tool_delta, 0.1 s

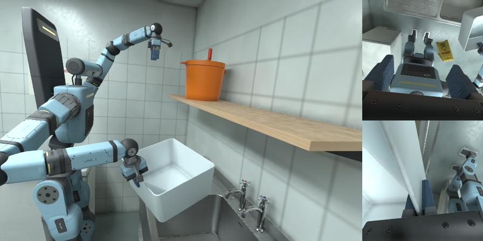R -149 422 837, 20 94 28, -77 33 -54, 4. L -183 -158 1403, 0 100 0, 25 0 -97, 94. Camera 1620, 1 17 99, 100 -8 0

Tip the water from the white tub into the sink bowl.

R471474525504495496496 L499499500500500500500
